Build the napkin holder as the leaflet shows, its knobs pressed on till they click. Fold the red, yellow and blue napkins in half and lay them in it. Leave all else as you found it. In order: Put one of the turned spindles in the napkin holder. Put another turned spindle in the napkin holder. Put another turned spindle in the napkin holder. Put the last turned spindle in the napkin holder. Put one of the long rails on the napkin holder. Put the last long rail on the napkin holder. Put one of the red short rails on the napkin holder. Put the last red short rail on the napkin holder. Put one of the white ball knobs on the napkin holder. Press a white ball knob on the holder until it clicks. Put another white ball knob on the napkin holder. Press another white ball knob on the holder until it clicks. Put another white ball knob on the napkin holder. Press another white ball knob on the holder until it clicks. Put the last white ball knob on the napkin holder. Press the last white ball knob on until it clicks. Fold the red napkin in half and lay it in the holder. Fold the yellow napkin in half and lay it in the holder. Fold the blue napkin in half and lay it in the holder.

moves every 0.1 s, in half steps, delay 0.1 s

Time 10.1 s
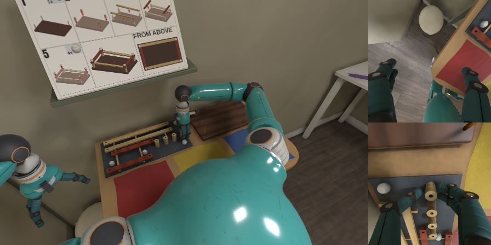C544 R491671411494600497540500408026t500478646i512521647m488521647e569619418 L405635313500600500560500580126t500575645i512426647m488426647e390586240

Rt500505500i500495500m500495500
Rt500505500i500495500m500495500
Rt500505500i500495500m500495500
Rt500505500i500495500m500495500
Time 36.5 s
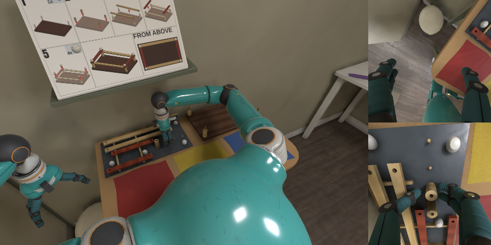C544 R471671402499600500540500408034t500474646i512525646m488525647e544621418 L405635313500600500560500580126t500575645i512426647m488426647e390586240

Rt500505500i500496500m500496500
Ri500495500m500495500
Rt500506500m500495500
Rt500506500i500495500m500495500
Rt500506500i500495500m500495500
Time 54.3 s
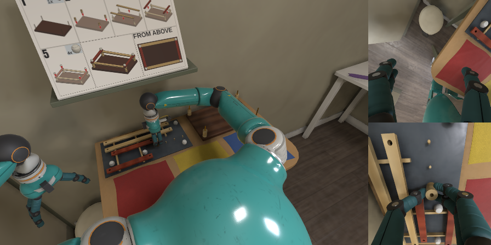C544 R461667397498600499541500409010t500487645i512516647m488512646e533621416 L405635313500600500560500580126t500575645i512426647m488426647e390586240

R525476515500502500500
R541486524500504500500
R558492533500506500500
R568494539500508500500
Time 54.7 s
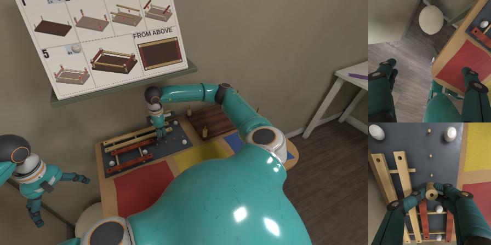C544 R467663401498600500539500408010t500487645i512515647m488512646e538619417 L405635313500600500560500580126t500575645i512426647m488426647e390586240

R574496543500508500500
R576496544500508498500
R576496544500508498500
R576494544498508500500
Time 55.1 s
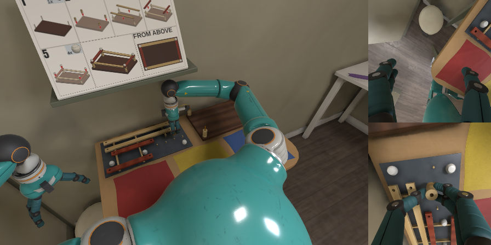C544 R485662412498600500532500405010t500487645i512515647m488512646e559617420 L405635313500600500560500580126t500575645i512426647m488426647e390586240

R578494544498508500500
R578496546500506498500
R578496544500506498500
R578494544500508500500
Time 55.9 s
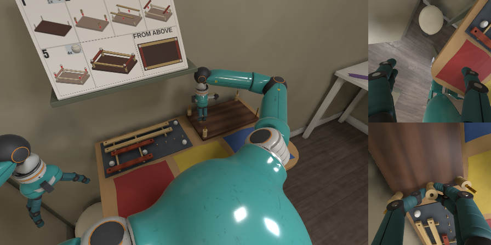C544 R517659429498600499517500401010t500487645i512515647m488512646e588610413 L405635313500600500560500580126t500575645i512426647m488426647e390586240

R585482522500528500500t500506498i500493497m500499500
R585482520498528498500
R585482522498528498500
R585482522500526500500
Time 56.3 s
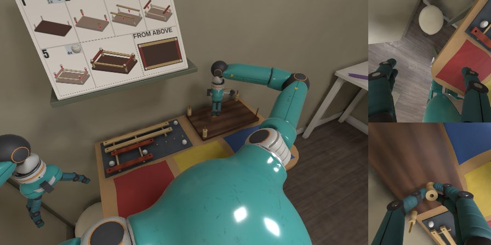C544 R538655434499600499493499400010t500487645i512515646m488513646e605599402 L405635313500600500560500580126t500575645i512426647m488426647e390586240

R585482522500526500500
R587482522498528500500
R587482522498528498500
R585482520500526498500
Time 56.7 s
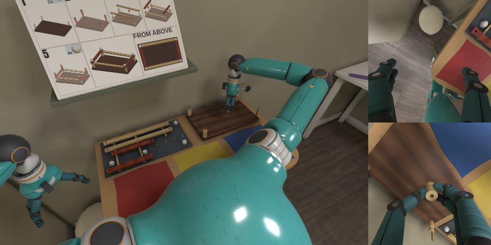C544 R556651439498600498473498404010t500487645i512515646m488513646e614589392 L405635313500600500560500580126t500575645i512426647m488426647e390586240

R577484518500524500500
R571486517500522500500
R561490511500516498500e513484473
R552494506500510498500
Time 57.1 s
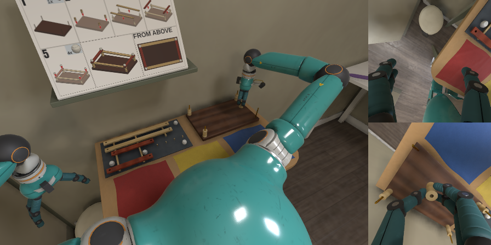C544 R571648443498600498458498409010t500487645i512515646m488513646e617583384 L405635313500600500560500580126t500575645i512426647m488426647e390586240

R546496502500506500500
R546500496
R544500494
R544502494
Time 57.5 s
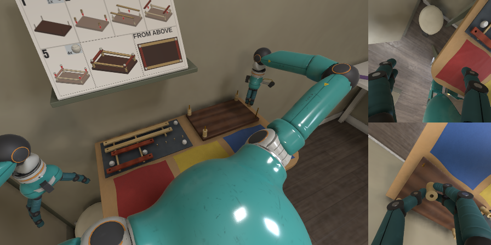C544 R581648443498600498456498410010t500487645i512515646m488513646e619579379 L405635313500600500560500580126t500575645i512426647m488426647e390586240

R544502494
R542500494
R536500496
R526500497
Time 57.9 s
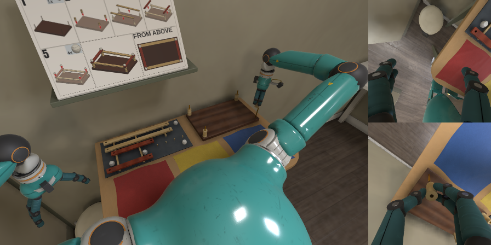C544 R590648442498600499456498410010t500487645i512515646m488513646e620577375 L405635313500600500560500580126t500575645i512426647m488426647e390586240

R514500497
R504500500
hold
hold
R498502500
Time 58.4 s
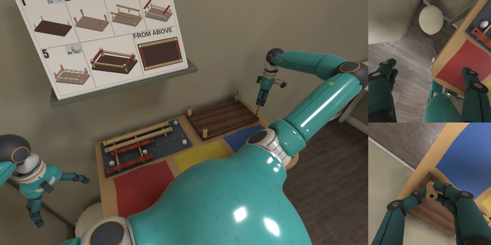C544 R592648442498600499456498410010t500487645i512515646m488513646e620576374 L405635313500600500560500580126t500575645i512426647m488426647e390586240

R496506498502500502500
R496508498502500504500
R496508500
R498508500
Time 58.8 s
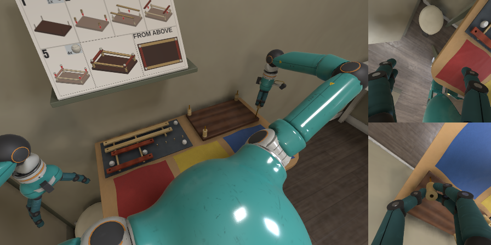C544 R591649441496600499456498410010t500487645i512515646m488513646e620576374 L405635313500600500560500580126t500575645i512426647m488426647e390586240

R500510500
R500512500
R500512500
R500510500
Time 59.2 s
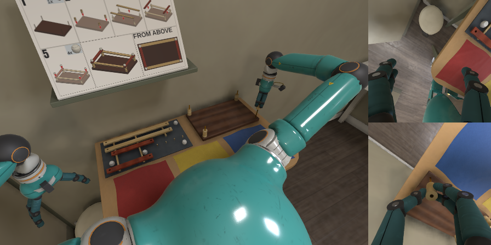C544 R591652442496600499456498410010t500487645i512515646m488513646e620576374 L405635313500600500560500580126t500575645i512426647m488426647e390586240

R500508500
hold
hold
hold
R500506500
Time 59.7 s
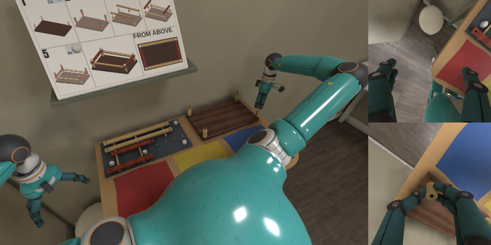C544 R591653442496600499456498410010t500487645i512515646m488513646e620576374 L405635313500600500560500580126t500575645i512426647m488426647e390586240

R500510500
R500516500
R500522498
R500526498
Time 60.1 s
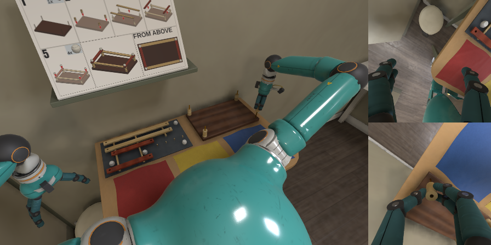C544 R591656441496600499456498410010t500487645i512515646m488513646e620577375 L405635313500600500560500580126t500575645i512426647m488426647e390586240

R500528500
R502530500
R502530500
R500526500502498500500
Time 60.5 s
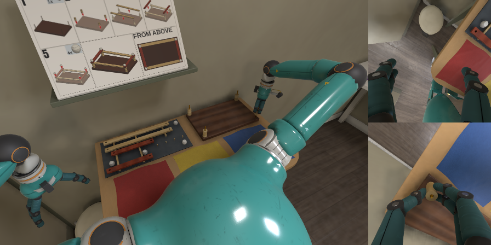C544 R591663441496600499456498410010t500487645i512515646m488513646e619578377 L405635313500600500560500580126t500575645i512426647m488426647e390586240

R500524500
R500518500
R500512500
hold
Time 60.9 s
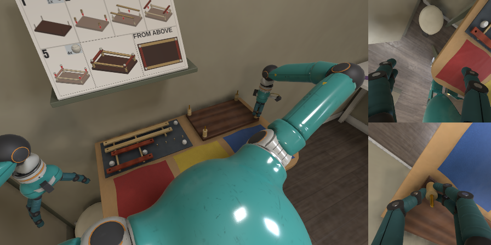C544 R591667441496600500456498410010t500487645i512515646m488513646e619579378 L405635313500600500560500580126t500575645i512426647m488426647e390586240

R500502500
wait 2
Rt500505498i500496499
Rt500502500i500499500m500499500
Rt500499500i500501500m500501500
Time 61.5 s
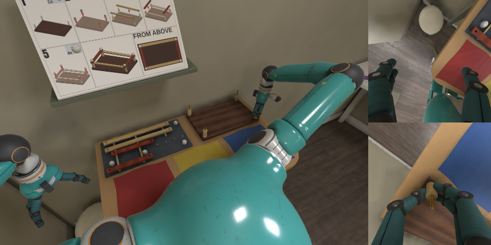C544 R591667441496600500456498410010t500487645i512515646m488513646e619579378 L405635313500600500560500580126t500575645i512426647m488426647e390586240

Rt500498500i500502500m500502500
Rt500496500i500503500m500504500
Rt500496500i500504500m500505500
Rt500491500i500507500m500508500
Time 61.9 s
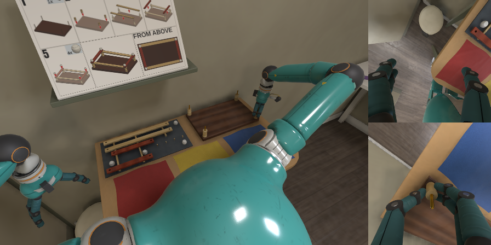C544 R591667441496600500456498410014t500485646i512517647m488515646e619579378 L405635313500600500560500580126t500575645i512426647m488426647e390586240

Ri500505500
hold
hold
hold
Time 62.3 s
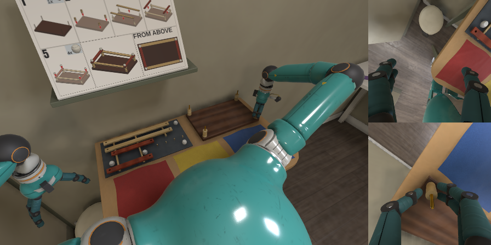C544 R591667441496600500456499410030t500476646i512523647m488523646e619579378 L405635313500600500560500580126t500575645i512426647m488426647e390586240

hold
R500490500
R498482500e506502494
R492478504
R482480509
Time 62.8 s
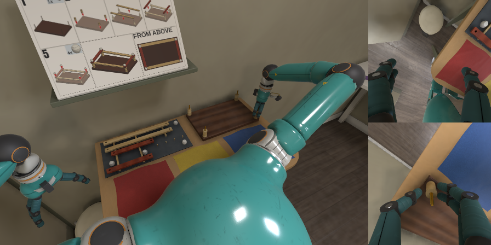C544 R591665441496600500456499410030t500476646i512523647m488523646e619579377 L405635313500600500560500580126t500575645i512426647m488426647e390586240

R467482518
R453484522
R441488519500494500500
R434490511500488500500
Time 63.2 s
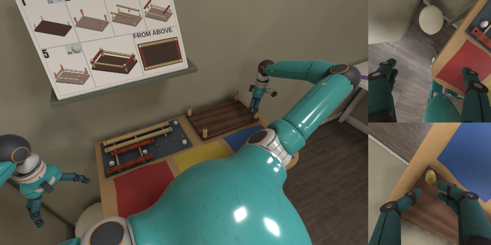C544 R583661445496600500457498410030t500476646i512523647m488523646e618583382 L405635313500600500560500580126t500575645i512426647m488426647e390586240

R430496499502478500500
R425502490502472500500
R423506484502468500500
R425506484502468498500
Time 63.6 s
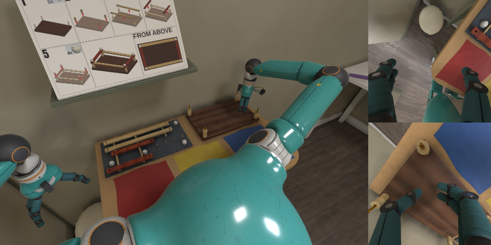C544 R567660444497600500473500404030t500476646i512523647m488523646e616587388 L405635313500600500560500580126t500575645i512426647m488426647e390586240

R425506484502468498500
R423506486502468500500
R425506486500466500500
R425506484500466498500
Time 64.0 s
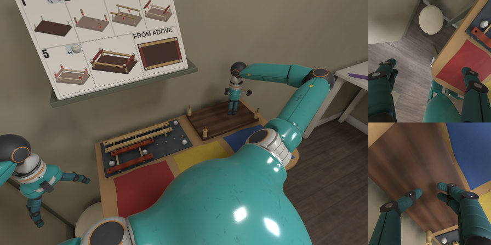C544 R553661441498600502494501400030t500476646i512523647m488523646e612592394 L405635313500600500560500580126t500575645i512426647m488426647e390586240

R423504484502468498500
R425506484502468500500
R431506485502470500500e462526534
R437506487502472500500
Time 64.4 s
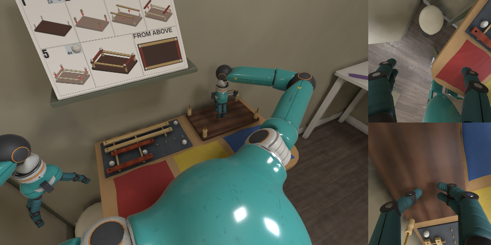C544 R537662437498600502519502402030t500476646i512523647m488523646e605600403 L405635313500600500560500580126t500575645i512426647m488426647e390586240

R445502489502478500500
R457502490500482500500
R468502494500486498500
R478502495502490500500
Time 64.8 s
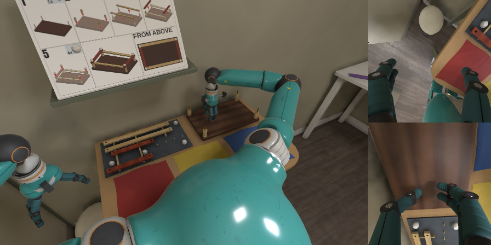C544 R525663434498600503536503407030t500476646i512523647m488523646e597605409 L405635313500600500560500580126t500575645i512426647m488426647e390586240

R488502497
R498500498500498500500
R500500500
hold
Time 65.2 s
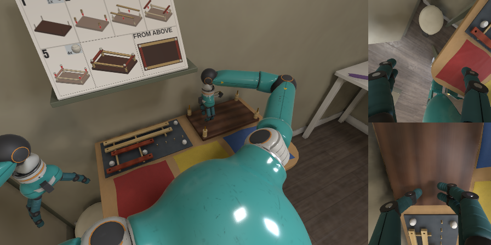C544 R522663434499600504541504409030t500476646i512523647m488523646e595606410 L405635313500600500560500580126t500575645i512426647m488426647e390586240

R498500500
R492500496
R482500493
R467502488
R455502484
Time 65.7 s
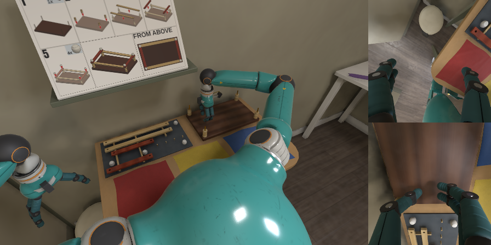C544 R520663432499600503541504409030t500476646i512523647m488523646e592608412 L405635313500600500560500580126t500575645i512426647m488426647e390586240

R443502479
R433504475
R423504472
R419504472
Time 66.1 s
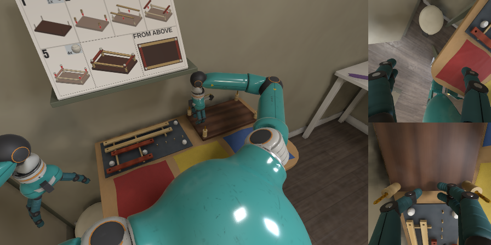C544 R507664428499600503541504409030t500476646i512523647m488523646e579612417 L405635313500600500560500580126t500575645i512426647m488426647e390586240

R415504476e419512518
R413504482
R411502486
R413504490
